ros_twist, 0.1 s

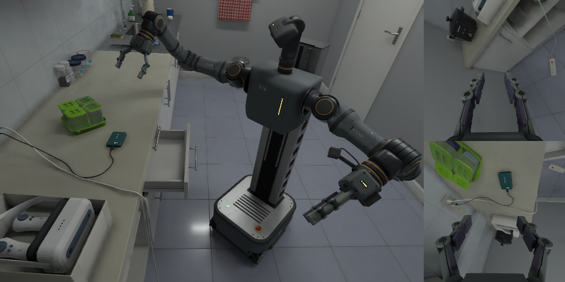R 498 -462 1123, 66 6 -75, -40 87 -28, 88. L 583 394 1068, 75 -36 -55, -65 -24 -72, 40. Camera 1022 440 1537, -61 -51 -60, -67 74 6

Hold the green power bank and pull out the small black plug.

right_twist: {linear: {x: 0.050, y: 0.001, z: -0.055}, angular: {x: 0.85, y: 0.14, z: -0.61}}
right_gripper: {position: 0.088}
left_twist: {linear: {x: 0.064, y: -0.009, z: -0.022}, angular: {x: -0.80, y: 0.18, z: 0.26}}
left_gripper: {position: 0.040}
